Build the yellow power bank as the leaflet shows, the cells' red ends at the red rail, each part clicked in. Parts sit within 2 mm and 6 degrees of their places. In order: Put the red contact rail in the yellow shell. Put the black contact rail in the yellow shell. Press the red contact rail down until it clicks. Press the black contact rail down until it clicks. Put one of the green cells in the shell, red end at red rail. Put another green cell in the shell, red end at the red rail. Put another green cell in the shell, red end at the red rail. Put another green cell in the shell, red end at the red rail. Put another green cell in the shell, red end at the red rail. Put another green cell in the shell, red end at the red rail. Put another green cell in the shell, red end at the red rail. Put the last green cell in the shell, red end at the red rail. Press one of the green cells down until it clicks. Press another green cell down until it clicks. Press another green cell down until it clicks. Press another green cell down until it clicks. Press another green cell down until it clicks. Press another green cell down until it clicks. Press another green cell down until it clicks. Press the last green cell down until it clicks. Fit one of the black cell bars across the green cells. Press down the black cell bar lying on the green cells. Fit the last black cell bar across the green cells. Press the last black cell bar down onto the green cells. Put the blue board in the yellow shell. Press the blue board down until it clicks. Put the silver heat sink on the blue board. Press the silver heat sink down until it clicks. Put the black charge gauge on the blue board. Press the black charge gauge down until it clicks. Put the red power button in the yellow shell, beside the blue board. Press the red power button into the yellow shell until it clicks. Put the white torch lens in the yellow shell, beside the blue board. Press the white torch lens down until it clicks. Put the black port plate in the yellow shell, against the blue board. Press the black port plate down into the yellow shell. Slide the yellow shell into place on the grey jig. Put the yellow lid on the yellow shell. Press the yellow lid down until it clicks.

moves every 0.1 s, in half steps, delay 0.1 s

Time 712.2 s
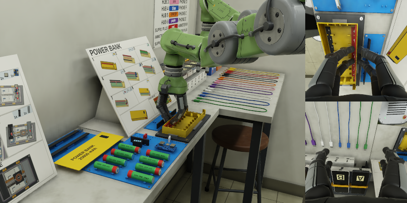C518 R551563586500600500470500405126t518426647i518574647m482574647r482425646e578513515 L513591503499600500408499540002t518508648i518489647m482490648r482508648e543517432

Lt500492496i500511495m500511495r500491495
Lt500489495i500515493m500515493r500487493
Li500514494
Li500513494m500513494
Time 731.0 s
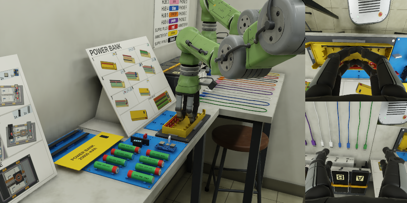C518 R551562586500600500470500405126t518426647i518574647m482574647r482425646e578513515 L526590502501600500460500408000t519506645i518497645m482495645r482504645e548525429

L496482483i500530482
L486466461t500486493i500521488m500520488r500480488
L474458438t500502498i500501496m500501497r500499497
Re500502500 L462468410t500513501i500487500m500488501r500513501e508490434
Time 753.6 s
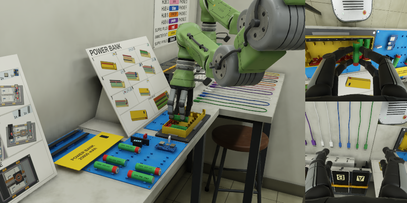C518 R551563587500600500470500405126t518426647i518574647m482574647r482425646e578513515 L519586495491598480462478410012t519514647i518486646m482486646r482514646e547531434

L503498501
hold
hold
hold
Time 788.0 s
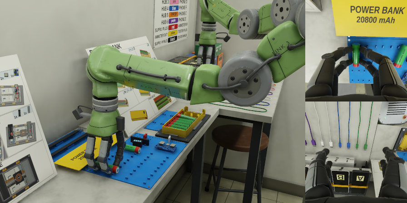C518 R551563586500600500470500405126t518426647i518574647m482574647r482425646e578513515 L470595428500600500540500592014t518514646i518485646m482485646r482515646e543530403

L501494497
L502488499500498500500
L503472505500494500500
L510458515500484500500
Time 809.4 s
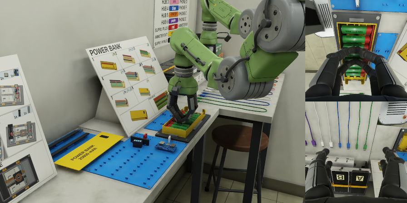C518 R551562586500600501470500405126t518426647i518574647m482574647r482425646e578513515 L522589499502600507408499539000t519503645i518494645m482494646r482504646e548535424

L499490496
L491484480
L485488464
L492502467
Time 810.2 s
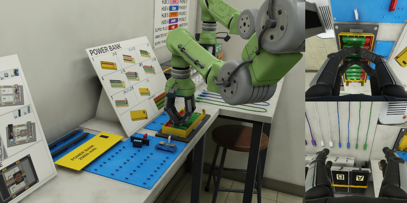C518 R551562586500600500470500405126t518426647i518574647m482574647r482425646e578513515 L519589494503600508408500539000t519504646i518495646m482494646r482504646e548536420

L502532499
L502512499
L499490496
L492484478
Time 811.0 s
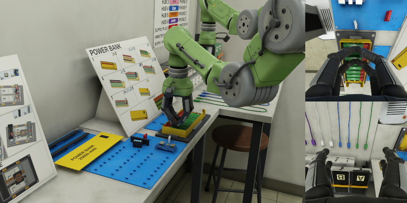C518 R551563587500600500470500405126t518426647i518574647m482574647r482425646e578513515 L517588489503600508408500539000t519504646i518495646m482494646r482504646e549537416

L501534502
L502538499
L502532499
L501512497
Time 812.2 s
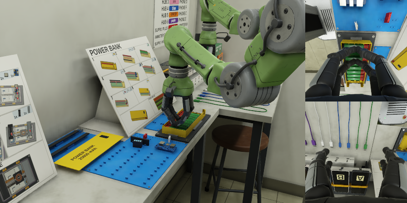C518 R551562586500600500470500405126t518426647i518574647m482574647r482425646e578513515 L517587489503600508408500539000t519504646i518495646m482494646r482504646e549537416

L492492488t499482490i500528483m500526484r500475484
L480488470t499488493i500520488m500518489r500483489
L462486448498500501500t500501498i500504497m500503497r500498497
L442488426497500502500t500509500i500492500m500492500r500509500
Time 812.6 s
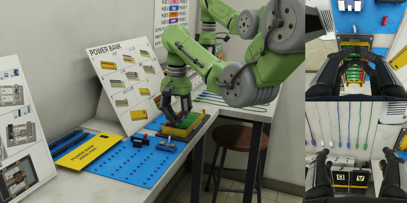C518 R551563587500600500470500405126t518426647i518574647m482574647r482425646e578513515 L515586487503600508408500540000t518505646i518495646m482494646r482504646e549536415

L423492412497500502500t500509500i500490501m500491501r500510501
L409496410496500501500t500507501
L402498417494500502500t500503501r500504501
L393500436t500500501i500499501m500499501r500501501
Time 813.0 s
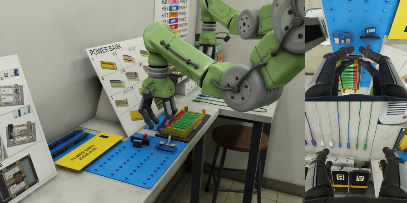C518 R551563586500600500470500405126t518426647i518574647m482574647r482425646e578513515 L502584472503600507408500540010t519513646i518488646m482487646r482512646e548536409

L385502453495500503500t500499500
L381504472495500503500i500501500m500501500r500499500
L378502489495500503500t500499500
L377502505m500501500
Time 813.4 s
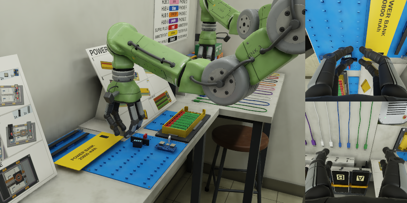C518 R551563586500600500470500405126t518426647i518574647m482574647r482425646e578513515 L478584460502600504408501540013t519514646i518485647m482485647r482515647e536533413

L380504512496500505500t500499500i500501500m500501500r500499500
L394502515t500499500i500502500m500502500r500499500
L411500512m500501500r500499500
L440500508
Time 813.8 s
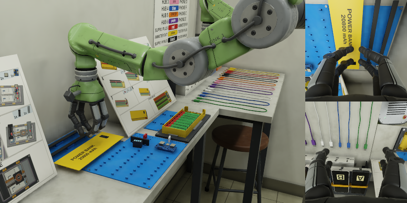C518 R551563586500600500470500405126t518426647i518574647m482574647r482425646e578513515 L450586461501600500408501540010t519513646i518487647m482487647r482513647e516525422

L467498505499500503500
L488498501
hold
hold
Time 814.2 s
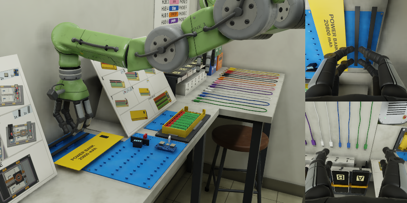C518 R551563586500600500470500405126t518426647i518574647m482574647r482425646e578513515 L441586463501600500408501540009t519513646i518488647m482487647r482513646e509520425

L500498500
hold
hold
hold
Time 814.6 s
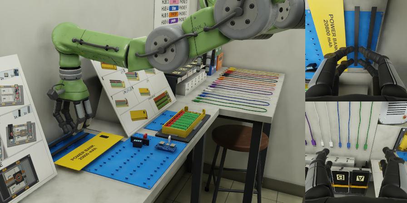C518 R551563586500600500470500405126t518426647i518574647m482574647r482425646e578513515 L441586463500600500408500540009t519513646i518488647m482487647r482513646e509520425

hold
L500502493
L498506487
L492514478
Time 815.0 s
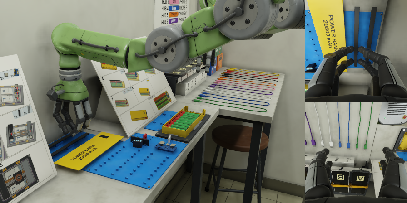C518 R551563586500600500470500405126t518426647i518574647m482574647r482425646e578513515 L441586462500600500408500540009t519513646i518488647m482487647r482513646e509520425

L489520474501498502500
L492524478
L498524487
L500516493
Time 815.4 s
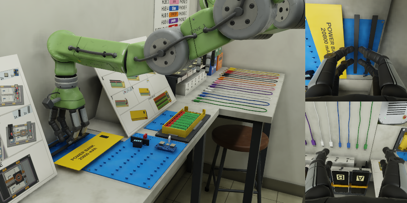C518 R551563586500600500470500405126t518426647i518574647m482574647r482425646e578513515 L439591458500600500408500539009t519513646i518488647m482487647r482513646e508521423

L501508497
hold
L501500497
Lt500497500i500504500m500503500r500498500
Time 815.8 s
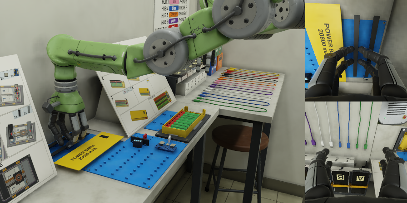C518 R551563586500600500470500405126t518426647i518574647m482574647r482425646e578513515 L439593458500600500408500539009t519513646i518488647m482487647r482513646e508521423

Lt500495500i500506500m500505500r500495500
Lt500495500i500506500m500505500
Lt499500500i500501499m500505500r500495500
Lt500502500m500501500r500495500
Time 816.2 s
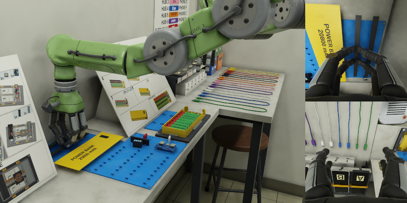C518 R551563586500600500470500405126t518426647i518574647m482574647r482425646e578513515 L439593458499600500408499539000t519508647i518492648m482491647r482509647e508521423

Lt500498499i500504498m500503498r500498499
Lt500493498i500510497m500508496r500493496
Lt500490496i500514494m500512494r500489494
Lt500491496i500514494m500513494r500487494
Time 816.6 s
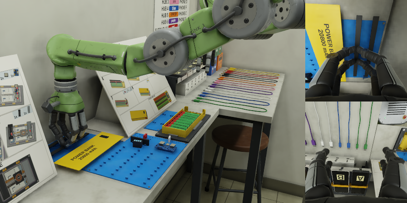C518 R551563586500600500470500405126t518426647i518574647m482574647r482425646e578513515 L439593458499600500408499539000t518507646i518494646m482493646r482508647e508521423

Lt500492496
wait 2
L503496498
L503490498
L509474496
L520462494
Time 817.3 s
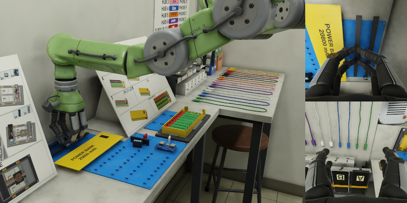C518 R551563586500600500470500405126t518426647i518574647m482574647r482425646e578513515 L439592458499600500408499539000t518507646i518494646m482493646r482509647e508521423

L544460487
L573468479
L600480472
L616488471
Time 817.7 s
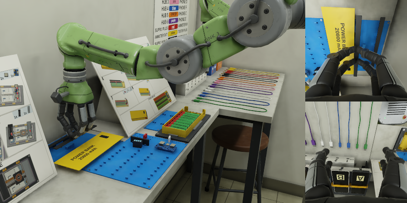C518 R551563586500600500470500405126t518426647i518574647m482574647r482425646e578513515 L448585455499600501408499539000t518507646i518494646m482493646r482509647e517526419

L624496475
L627498483
L623500503
L618502523
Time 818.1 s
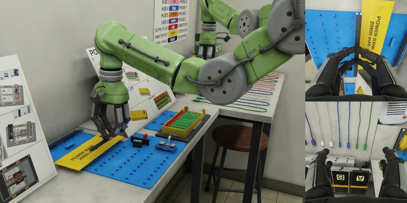C518 R551563586500600500470500405126t518426647i518574647m482574647r482425646e578513515 L473583450498600501408498539000t518507646i518494646m482493646r482509647e539533410

L606504548
L592504570
L577506588
L568506599
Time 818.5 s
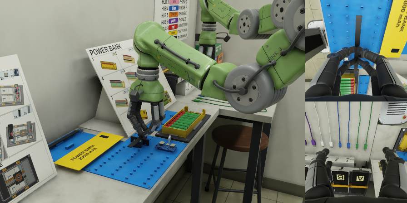C518 R551563586500600500470500405126t518426647i518574647m482574647r482425646e578513515 L495583460498600500408498539000t518507646i518494646m482493646r482509647e550535406

L561504603
L559504607
L557504607
L555502605
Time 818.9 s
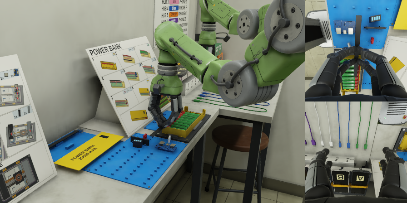C518 R551563586500600500470500405126t518426647i518574647m482574647r482425646e578513515 L508585481499600499408499539000t518507646i518494646m482493646r482509647e547535416

L549502592
L541502576
L528500551
L517498527
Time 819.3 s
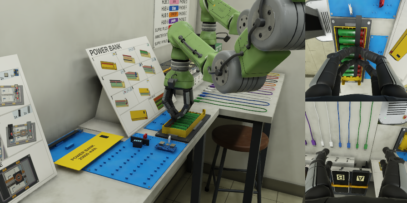C518 R551563587500600500470500405126t518426647i518574647m482574647r482425646e578513515 L518586501499600499408499539000t518507646i518494646m482493646r482509647e546532430

L508498509
hold
L502500499
hold
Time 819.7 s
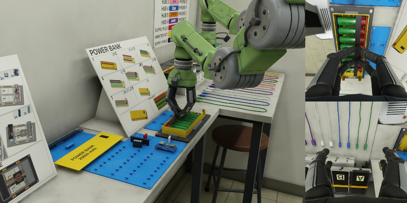C518 R551563586500600500470500405126t518426647i518574647m482574647r482425646e578513515 L520586505499600500408499539000t518507646i518494646m482493646r482509647e546532432

hold
hold
hold
L503506498499498498500
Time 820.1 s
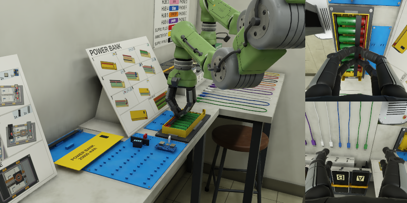C518 R551563587500600500470500405126t518426647i518574647m482574647r482425646e578513515 L520586505499600500408499539000t518507646i518494646m482493646r482509647e546532433

L506512498
L506512498501498497500
L503510498
L501506497
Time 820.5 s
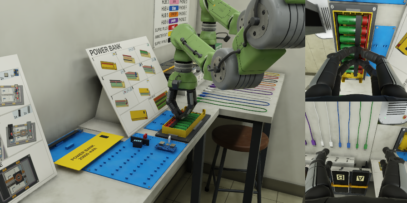C518 R551563586500600500470500405126t518426647i518574647m482574647r482425646e578513515 L521588505501600500407501538000t518507646i518494646m482493646r482509647e546532433

hold
hold
L498504494t500490495i500517492m500516492r500483492
L498504489t500483491i500526484m500525485r500474485
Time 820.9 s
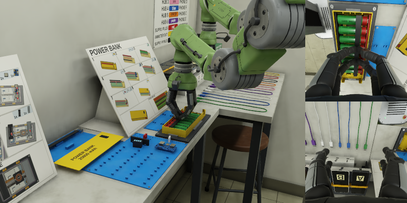C518 R551563586500600500470500405126t518426647i518574647m482574647r482425646e578513515 L521588505501600500407501538000t518507646i518494646m482493646r482508647e546532433

L499508491t500480488i500531480m500530481r500469481
L501514494
L501524494
L501532494
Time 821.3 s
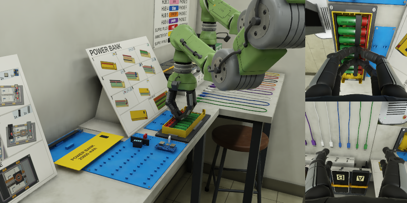C518 R551563586500600500470500405126t518426647i518574647m482574647r482425646e578513515 L521588505501600500408501538000t518506646i518494646m482493646r482508646e546532432

L501534494
hold
hold
L499516496
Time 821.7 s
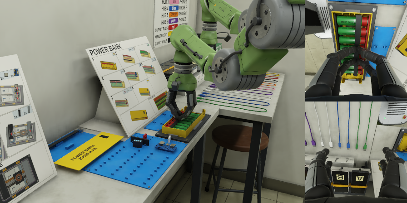C518 R551562586500600501470500405126t518426647i518574647m482574647r482425646e578513515 L521588505500600501408500538000t518506645i518494646m482493646r482508646e546532432

L501502494t500480489
L499500496t500485493i500523487m500523487r500477487
Lt500497498i500507496m500508496r500491496
L501500494t500505501i500496500m500496500r500502500
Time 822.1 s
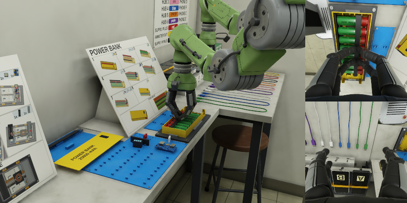C518 R551563587500600500470500405126t518426647i518574647m482574647r482425646e578513515 L521588505501600500408501538000t518506646i518494646m482493646r482508646e546532432

Lt500506501i500494500m500495500r500504500
Lm500494500r500505500
Lm500497501
Lr500501500
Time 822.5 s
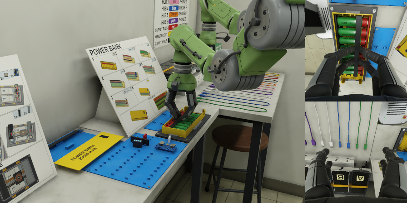C518 R551563586500600500470500405126t518426647i518574647m482574647r482425646e578513515 L521589504501600500407501538007t518512647i518489646m482488646r482512646e546533432

L502496499
L503486505
L505474511501502502500
L508470522501504502500
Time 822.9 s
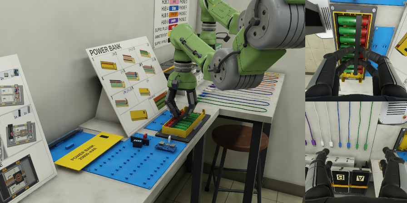C518 R551563586500600500470500405126t518426647i518574647m482574647r482425646e578513515 L521587505501600500407501538008t518512647i518488646m482488647r482512646e546532432

L511472526501506502500
L508482519
hold
hold
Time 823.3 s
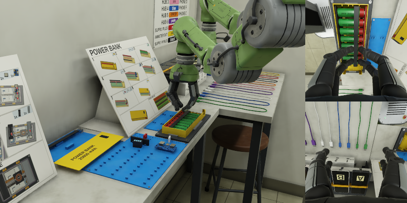C518 R551563587500600500470500405126t518426647i518574647m482574647r482425646e578513515 L522582510500600500409500541008t518512647i518488646m482488647r482512646e546530436

hold
hold
hold
hold
L500502493
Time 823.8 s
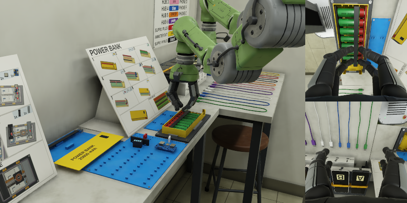C518 R551563586500600500470500405126t518426647i518574647m482574647r482425646e578513515 L522582510500600501409500541008t518512647i518488646m482488647r482512646e546530436

L497504485
L493510476
L490514471
L493520476
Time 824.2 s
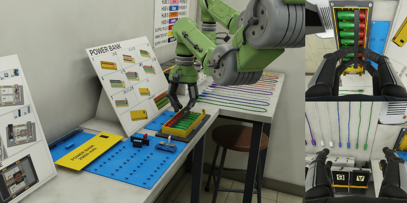C518 R551563587500600500470500405126t518426647i518574647m482574647r482425646e578513515 L522583507500600501409500541008t518512647i518488646m482488647r482512646e546531434

L496520488
L500518493
L501510497
hold
